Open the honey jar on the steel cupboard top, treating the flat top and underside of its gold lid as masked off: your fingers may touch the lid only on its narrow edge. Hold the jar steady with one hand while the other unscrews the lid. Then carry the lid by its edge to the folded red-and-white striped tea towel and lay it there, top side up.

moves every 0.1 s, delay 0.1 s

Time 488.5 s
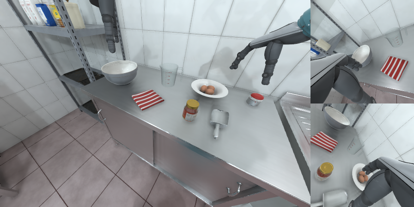C541 R576538331500600500476500597096t515488623i521606624m504606625e627535271 L470516330500600500524500403096t515512623i521394624m504394625e420497267

hold
R497501501500503500500t500503501i500498501m500499500 L504505500501500497500
R493504502500508500500t500508502i500495501m500497500 L510513501502500493500
R489506504500512500500t500501500i500499500m500499500 L515522502502500488500
R486508505500516500500t500511502i500493502m500494500 L520529503503500485500
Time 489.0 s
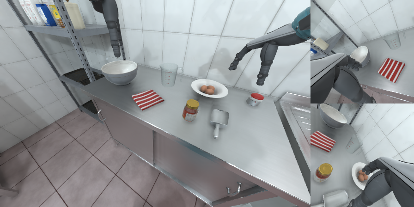C541 R574540331500600500484500599095t515493624i521602625m504605625e626534273 L473520330507600502524500403096t515512623i521394624m504394625e419498268

R483508506500519500500t500499500i500499500m500497500 L524532503504501483500
R483508506500519500500t500500499m500499500 L524533503504501482500
R483508506500519500500t500498499m500499500 L523533502504500482500e484527507
R482508506500519500500t500506501i500498501m500498500 L523534502504500482500e487527507
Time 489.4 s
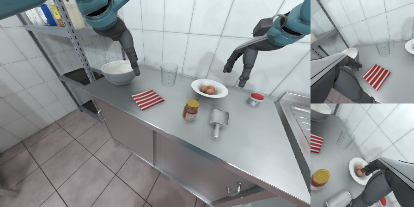C541 R568543334500600500511500599091t515494625i521600625m504602625e622533280 L484534332532595507523500403096t515512623i521394624m504394625e412508272

R482507506500519500500t500502500i500497500e482490521 L524535503504501482500e489528507
R483507506500518500500t500505501i500497501e482485518 L523535503504501482500e491531508
R483507506500519500500t500512501i500493501m500496500e482484516 L523535503504500482500
R482507505500519500500t500500499i500498499e480481515 L523535503504500482500
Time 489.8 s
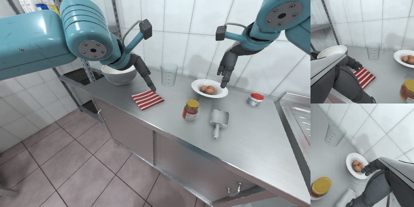C541 R561546336500600500535500594085t515498625i521597626m504600625e614528289 L494547333553584512522500403096t515512623i521394624m504394625e408521275

R482507505500519500500t500507500i500496500m500497500e479476512 L522535503504501482500
R483506506500519500500t500493499i500504499e478475510 L522536502504501482500
R483507506500519500500i500502499e476477510 L522537502504500482500
R483508506500519500500t500494499e475480510 L522538504504500482500
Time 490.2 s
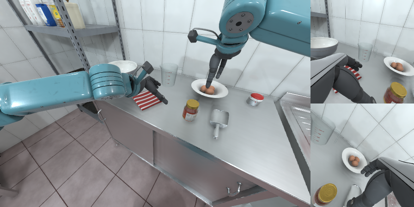C541 R552549339500600500563500578079t515502625i521595626m504596625e605518295 L506563334575564516522500402096t515512623i521394624m504394625e407538278

R484509506501518500500e473482510 L521537504504500482500
R485510505501518500500e473486510 L521538503504500482500
R487511504500517500500e477489508 L519535503504500485500
R491511503500515500500e481490505 L516532503503500490500
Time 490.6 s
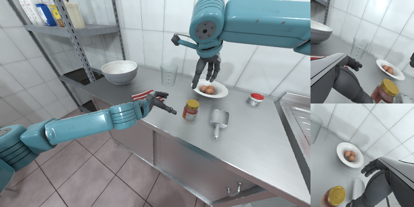C541 R546553341500600500582500557083t515498624i521595625m504596625e593511299 L516579336589541519521499402096t515512623i521394624m504394625e411563277

R495509502500511500500e488492502 L512524502502500495500
R498507500500507500500e491494501 L509518501
R499505500500504500500e495496500 L505511501
L502505501
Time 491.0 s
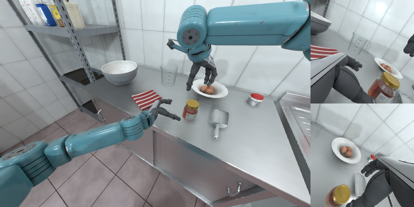C541 R544557342500600500590500544083t515498624i521595625m504596625e587508301 L521588337592534520521500402096t515512623i521394624m504394625e416577273

hold
hold
R500507500500505500500t500502500i500498500e495498501 L512504503
R500515500500511500500t500504500i500497500m500497500e491495501 L526509505t500498501i500502501m500502500
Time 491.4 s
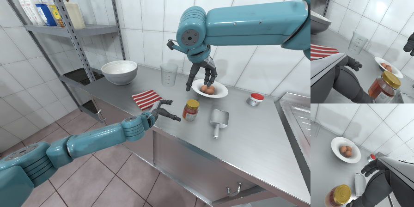C541 R544558342500600500590500543082t515498624i521595625m504596625e586507301 L522589337592534520521500402096t515512623i521394624m504394625e417578273

R501520500500516501500t500504501i500496501m500498500e487494502 L536513507t500495501i500503501
R501522500500518501500t500511501i500492501m500496500e487498504 L538514508t500499500i500502500m500502500
R501523500500518500500t500501500i500499500m500498500e488506508 L533512507t500494501i500503501
R501524500500518500500i500502500m500499500e490510509 L525510505t500486502i500508502m500505500
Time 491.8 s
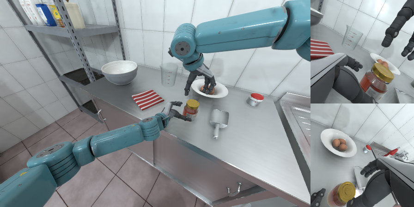C541 R544566342500600500598500520070t515506625i521589626m504593625e582505302 L537594340592534520521500402096t515509624i521398625m504396625e431581275

R501520500500515500500t500495499 L517506504t500496500i500505500
R500515500500513500500 L511504502t500498499m500505500
R500508500500518500500t500499500e488499503 L506502501t500499499i500501499m500505500
R500503500500523500500e486496502 Lt500495500i500504500m500505500
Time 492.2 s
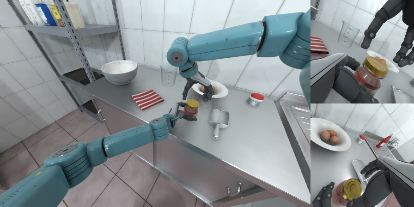C541 R544574341500600500600500496075t515501624i521592626m504592625e578509305 L544596341592534520521500402084t516501624i521403625m504401625e440582276

R500499501500524500500 Lt500494500i500505500m500505500
R500500500500522500500 Lt500494500i500504500m500505500
R500500500500513500500 L500500500t500495500i500504500m500505500
R500500500 Lt500495500i500505500m500505500
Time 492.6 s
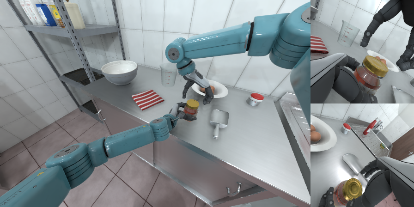C541 R544575342500600500593500464075t515501624i521592626m504592625e573510306 L544597342592534520521500402072t516495624i521409625m504408625e441583275

Lt499500500m500505500
Li500504500m500505500
R500501500500500500500i500499500 Li500505500m500501500
R500506500 Lm500499500
R500512501t500501500m500499500 Lt501492500m500502500
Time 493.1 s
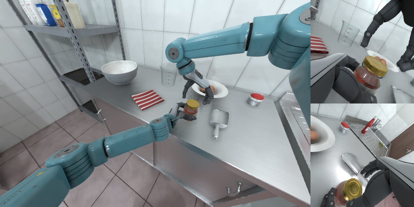C541 R544575342500600500593500463075t515501624i521592626m504592625e573510307 L544597342592534520521500402066t515494624i521414625m504413625e441583275

R500515501t500503500 Lt502475498i500513499m500509499
R500514500t500509500i500496500m500497500 Lt503460493i499524497m500514498
R500510500t500501500i500501500m500499500 Lt503457490i499528495m500515497
R500506500t500509500i500494500m500496500 Lt503456489i499530494m500518497
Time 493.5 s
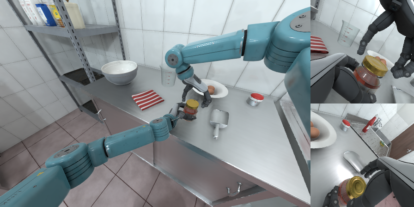C541 R544580342500600500593500463070t515505624i521591626m504591625e573513308 L544597342592535520521500402061t515491624i521415625m504414625e441583275

Rt500498500i500499500m500499500
Li500530494
Rt500499500i500499500m500497500
Rt500499500i500497500m500495500
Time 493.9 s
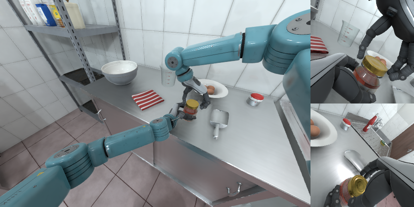C541 R544582342500600500593500463066t515507625i521588626m504589625e573513308 L544597342592534520521500402060t515490625i521416625m504414625e441583275

Rm500495500
R500500500i500497500m500495500
Ri500497500m500495500
Ri500497500m500495500
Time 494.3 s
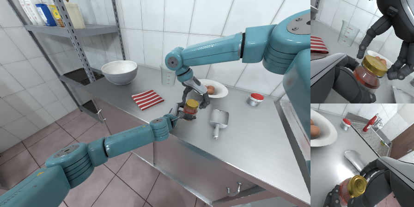C541 R544582342500600500593500463063t515506625i521585626m504583625e573513308 L544597342592535520521500402060t515490625i521416625m504414625e441582275

Ri500496500m500495500
Ri500496500m500495500
Ri500496500m499500500
Ri500495500m500501500
Ri500495500
